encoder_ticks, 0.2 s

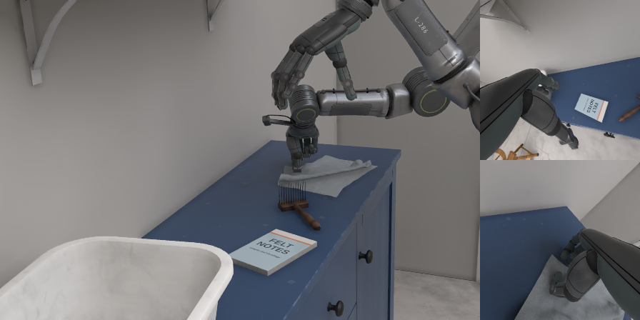R joints 25 19 70 -18 -101 96, 621 -509 -3, 0 0 -100, -18 -98 0, 18, tips 20 31 128, 20 81 129, 8 52 88, -12 48 79, -26 47 71. L joints 49 -14 98 -18 -108 11, 708 27 330, 0 0 -100, -100 0 0, 114, tips 18 13 147, 25 -124 148, 5 -124 149, -15 -125 145, -33 -123 122. Torso joints 849. Camera 1033 1193 608, -14 -94 -31, -98 17 -6
2338,2262,2842,1838,900,3144,18,20,31,128,20,81,129,8,52,88,-12,48,79,-26,47,71,2608,1886,3162,1841,819,2169,114,18,13,147,25,-124,148,5,-124,149,-15,-125,145,-33,-123,122,849

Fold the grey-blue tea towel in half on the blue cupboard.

2338,2262,2837,1839,904,3145,17,20,32,128,20,80,130,8,52,87,-12,48,78,-25,46,71,2609,1886,3160,1842,820,2170,114,18,13,147,25,-124,148,5,-124,149,-15,-125,145,-33,-123,122,848
